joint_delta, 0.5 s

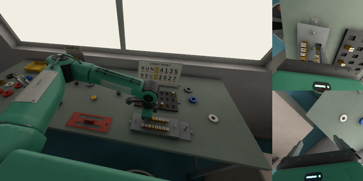R joints 100 90 -82 110 -84 106 -124, 428 -549 231, 0 -1 -100, 58 81 -1, 110. L joints 87 21 -100 115 82 -81 4, 443 7 39, 1 1 -100, 100 -1 1, 15. Torso joints 621. Base. Camera 134 11 564, 69 12 -72, 17 -99 0

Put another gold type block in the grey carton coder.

L505500505502507495500515 B500500500
